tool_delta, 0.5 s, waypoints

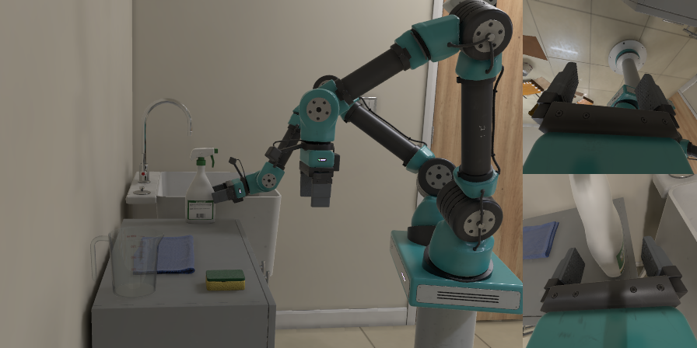R -151 428 1992, -95 28 -16, -16 1 99, 92. L 124 255 1204, 0 100 0, -15 0 99, 92. Camera 529, 1 17 99, 100 -4 0

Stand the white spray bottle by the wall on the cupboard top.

R509500543499500500488 L500500500
